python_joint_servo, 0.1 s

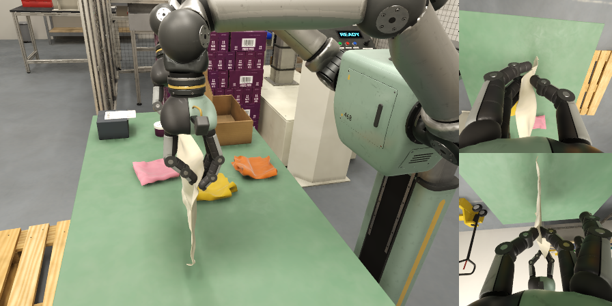R joints 130 21 -122 77 -45 54 -11, 623 -23 276, 1 51 -86, -100 2 0, 0, tips 0 -3 144, 23 78 145, 0 9 149, -23 78 145. L joints 137 2 -147 64 -79 58 -51, 624 196 265, -1 14 -99, 100 -1 -1, 0, tips 0 -1 142, 23 -15 146, 0 -12 150, -23 -14 146. Torso joints 654. Base. Camera 708 689 587, -26 -84 -48, -96 27 4
right.servo_j([2.276, 0.360, -2.121, 1.346, -0.786, 0.935, -0.195])
right.gripper.move(0.000)
right.move_thumb(0.000, -0.003, 0.144)
right.move_index(0.023, 0.078, 0.145)
right.move_middle(0.000, 0.009, 0.149)
right.move_ring(-0.023, 0.078, 0.145)
left.servo_j([2.388, 0.039, -2.559, 1.119, -1.370, 1.021, -0.885])
left.gripper.move(0.000)
left.move_thumb(0.000, -0.001, 0.142)
left.move_index(0.023, -0.015, 0.146)
left.move_middle(0.000, -0.012, 0.150)
left.move_ring(-0.023, -0.014, 0.146)
torso.move(0.654)
base.move(0.000, 0.000, 0.000)

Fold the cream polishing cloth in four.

right.servo_j([2.276, 0.359, -2.121, 1.346, -0.786, 0.936, -0.195])
right.move_thumb(0.000, 0.023, 0.128)
right.move_index(0.023, 0.078, 0.146)
right.move_middle(0.000, -0.036, 0.115)
right.move_ring(-0.023, 0.077, 0.145)
left.move_thumb(0.000, -0.020, 0.129)
left.move_middle(0.000, 0.013, 0.139)
